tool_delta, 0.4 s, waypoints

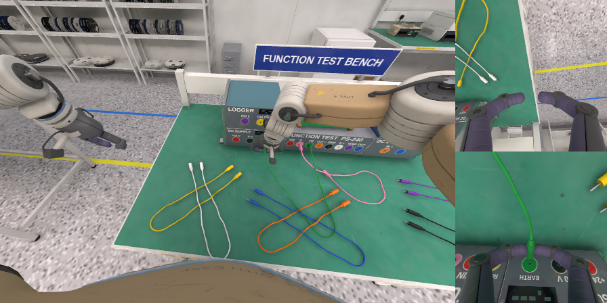R 151 485 406, 3 94 35, -100 0 8, 7, tips 0 -12 129, 0 11 130. L -334 341 305, 6 96 29, -98 0 20, 19, tips 0 18 130, 0 -17 130. Base. Camera 1384, 0 77 64, 100 0 0

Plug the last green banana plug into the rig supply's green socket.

R480500510500500500493t500509495i500486491 L500500500500500500499t500500500i500500500 B500500500
